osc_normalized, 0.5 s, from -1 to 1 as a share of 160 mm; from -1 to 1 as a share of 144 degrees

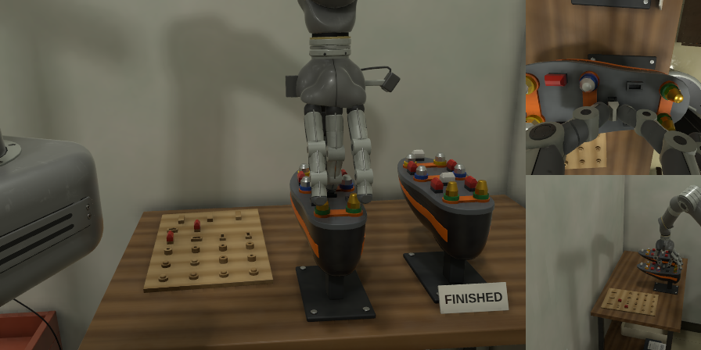R 574 -149 185, -5 -2 -100, -89 -44 6, 8, tips 0 -16 176, 30 106 170, 0 15 178, -30 105 171. Base. Camera -159 -379 427, 86 40 -30, 41 -91 -3

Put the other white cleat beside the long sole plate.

[0.003, 0.002, -0.049, -0.003, 0.003, 0.000, 1.00, 0.000, 0.000, 0.000, 0.000, 0.000, 0.000, 0.000, 0.000, 0.000, 0.000, 0.000, 0.000, 0.000, 0.000, 0.000]
